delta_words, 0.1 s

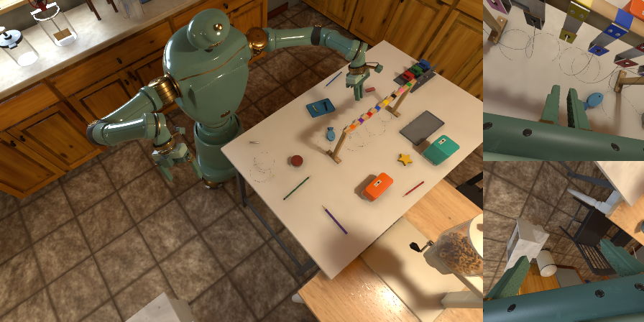R -251 843 395, 27 88 -40, 94 -33 -8, 110. L 468 976 827, 26 90 -36, -70 -8 -71, 13. Base. Camera 1153, -5 88 47, 100 6 0

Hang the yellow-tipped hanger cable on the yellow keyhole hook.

R right 0 L left 51 down 1 near 38 ccw 8 tipleft 5 B500500500
